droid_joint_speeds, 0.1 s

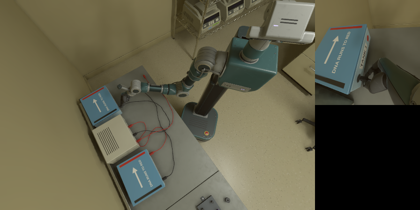R joints 0 11 70 97 9 -72 84, 277 -649 46, 76 -13 -63, -53 -67 -51, 0, tips 16 36 124, 16 57 125, 7 45 63, -10 43 56, -22 42 51. Torso joints 769. Base. Camera 584 -216 1077, -35 -16 -92, -32 95 -5

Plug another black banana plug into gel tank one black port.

[0.01, -0.12, -0.31, 0.08, -0.85, 0.29, 0.13, 1.00, -0.001, 0.029, -0.010, 0.000, -0.019, -0.010, 0.000, 0.000, 0.000, 0.000, 0.000, 0.000, 0.000, 0.000, 0.000, 0.000, 0.000, 0.000, 0.00]
